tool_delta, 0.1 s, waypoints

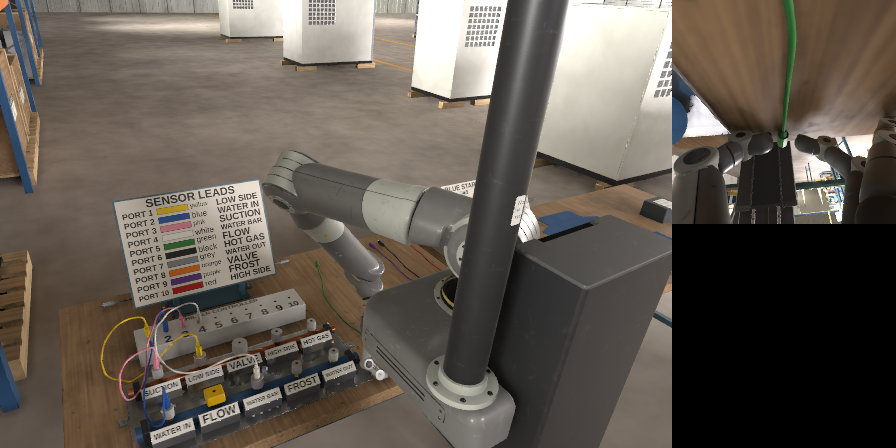R 184 889 920, 33 82 -46, 90 -11 43, 25, tips 0 -25 157, 30 122 159, 0 23 160, -30 125 157. Base. Camera 898, 1 45 89, 100 -3 0

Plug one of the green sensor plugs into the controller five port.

R501500501499500501491t500504501i500504496m500495500r500500500 B500500500
